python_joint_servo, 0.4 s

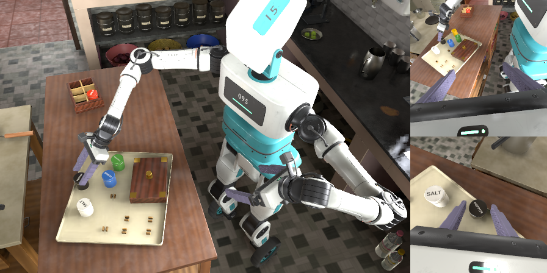R joints 87 42 -105 79 -123 50 62, 691 -295 70, 61 -8 -79, -13 -99 0, 66. L joints 42 79 -11 115 -45 89 -45, 340 234 337, 3 -76 -65, -100 -3 0, 128. Torso joints 394. Base. Camera 819 601 1164, -44 -52 -74, -79 62 3
right.servo_j([1.523, 0.728, -1.831, 1.379, -2.151, 0.870, 1.076])
right.gripper.move(0.066)
left.servo_j([0.734, 1.382, -0.195, 1.999, -0.780, 1.561, -0.791])
left.gripper.move(0.128)
torso.move(0.394)
base.move(0.000, 0.000, 0.000)

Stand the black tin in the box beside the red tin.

right.servo_j([1.501, 0.714, -1.832, 1.350, -2.163, 0.850, 1.078])
